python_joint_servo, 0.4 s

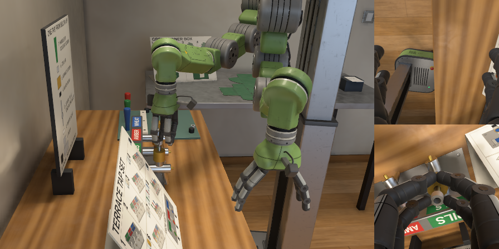R joints -59 41 26 36 133 131 112, 382 306 181, -1 0 -100, 19 98 0, 0, tips 19 -6 146, 18 7 146, -18 16 147, -18 -15 147. L joints 85 -20 79 56 113 156 -145, 115 596 188, 0 0 -100, 99 13 0, 126, tips 18 74 147, 18 -74 147, -18 -74 147, -18 74 147. Torso joints 766. Base. Camera 278 1280 648, 4 -92 -39, -100 -6 4
right.servo_j([-1.029, 0.723, 0.459, 0.632, 2.313, 2.287, 1.960])
right.gripper.move(0.000)
right.move_thumb(0.019, -0.006, 0.146)
right.move_index(0.018, 0.007, 0.146)
right.move_middle(-0.018, 0.016, 0.147)
right.move_ring(-0.018, -0.015, 0.147)
left.servo_j([1.486, -0.341, 1.382, 0.986, 1.967, 2.729, -2.528])
left.gripper.move(0.126)
left.move_thumb(0.018, 0.074, 0.147)
left.move_index(0.018, -0.074, 0.147)
left.move_middle(-0.018, -0.074, 0.147)
left.move_ring(-0.018, 0.074, 0.147)
torso.move(0.766)
base.move(0.000, 0.000, 0.000)

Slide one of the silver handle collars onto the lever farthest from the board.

right.servo_j([-1.029, 0.723, 0.414, 0.644, 2.349, 2.232, 1.995])
right.move_thumb(0.019, -0.004, 0.145)
right.move_index(0.018, 0.003, 0.144)
right.move_middle(-0.018, 0.011, 0.145)
right.move_ring(-0.018, -0.010, 0.145)
